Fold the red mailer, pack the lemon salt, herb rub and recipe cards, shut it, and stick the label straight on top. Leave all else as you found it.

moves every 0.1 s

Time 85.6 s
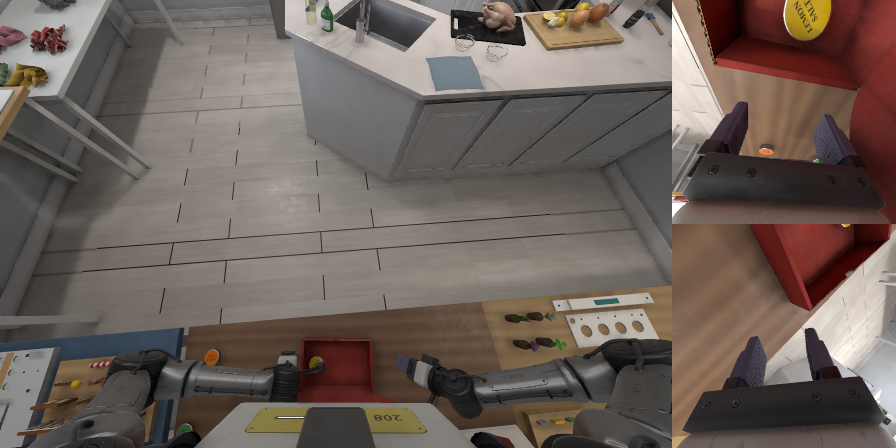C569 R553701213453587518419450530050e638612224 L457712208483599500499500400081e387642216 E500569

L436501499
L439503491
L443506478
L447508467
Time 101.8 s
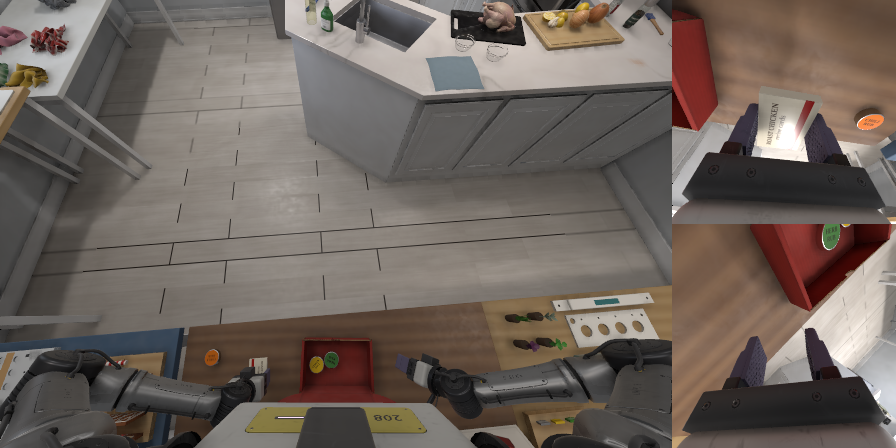C569 R553701213453587518419450530050e638612224 L438712205502599510400503493057e370625221 E500569

L541500521
L554500507501502499500
L561500498e545538509
L562500497500502499500
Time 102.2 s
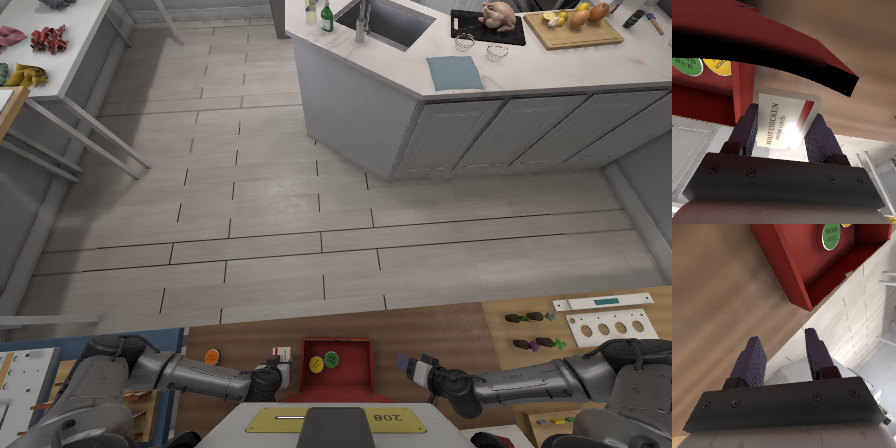C569 R553701213453587518419450530050e638612224 L458712210504599511400505496057e383637226 E500569

L561500498
L561500498500502499500
L561499497500502499500
L561499498500502499500
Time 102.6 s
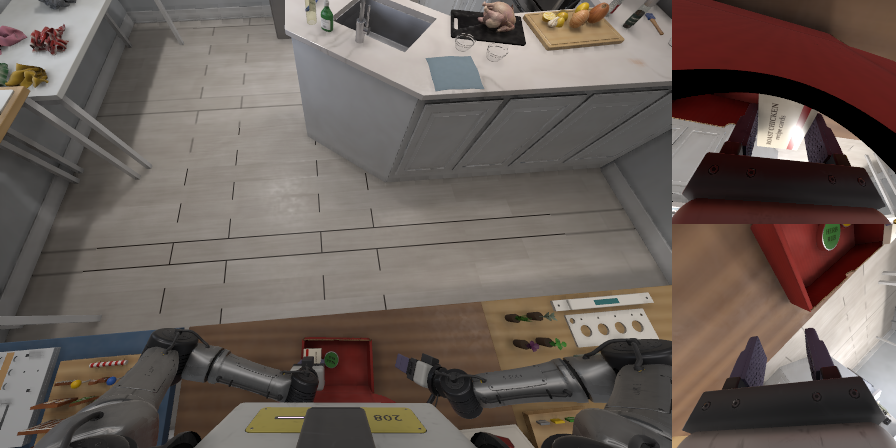C569 R553701213453587518419450530050e638612224 L484712209505599511400506499057e405650227 E500569

L561500498
L560501498500501499500
L554507498500502499500
L543517499
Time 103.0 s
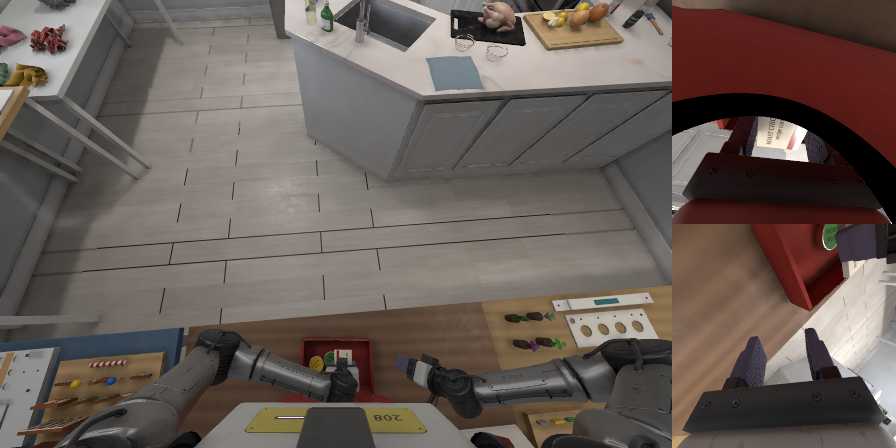C569 R553701213453587518419450530050e638612224 L508714208506599510400506501057e427657226 E500569

L525534499
L509547499
L500544500
L498532500
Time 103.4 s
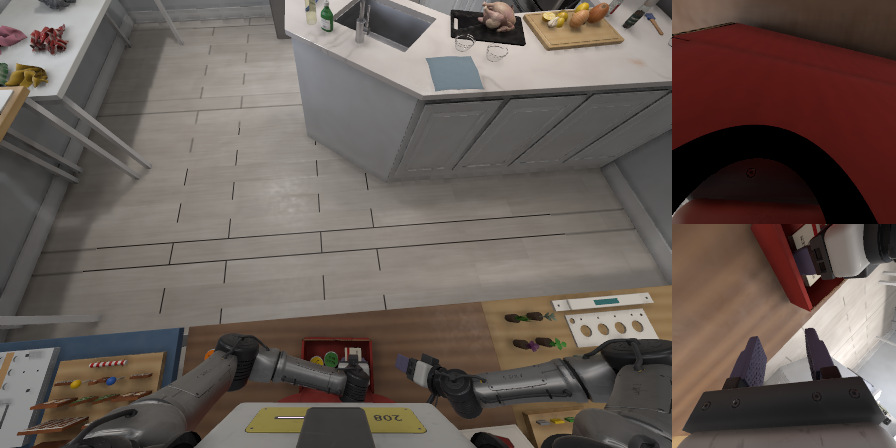C569 R553701213453587518419450530050e638612224 L515730208506599510400506501057e437658223 E500569

L499519500
L499512500
L499506500
hold
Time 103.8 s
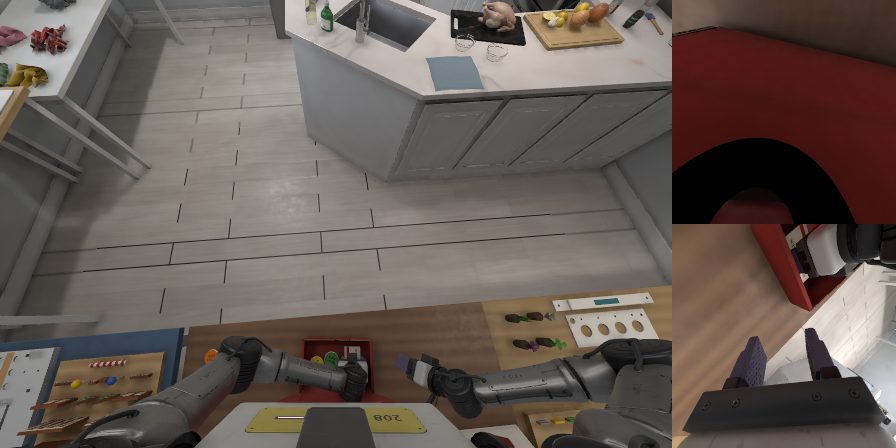C569 R553701213453587518419450530050e638612224 L515736208507599510400507501057e439658222 E500569

hold
hold
R495487492503502510460 L500500501500500500512
R491474485507503520460 L500499501
